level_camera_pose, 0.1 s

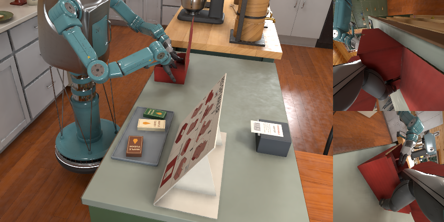R 70 711 1369, 44 89 -7, 15 0 99, 27, tips 15 25 124, 21 69 125, 4 65 125. L 111 708 1581, 82 57 -6, 7 0 100, 0, tips 16 -31 123, 21 -43 123, 5 -45 123. Base. Camera 739, 2 56 83, 100 -4 0
R517678592544589493515500599027t500500500i500500500m500500500 L528677645582557494507500600000t500500500i500500500m500500500 B500500500

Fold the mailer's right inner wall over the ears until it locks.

R518678592545589493515500599009t501514497i500491498m500494498 L528679646583555494507500600000t505467484i497521487m501509494
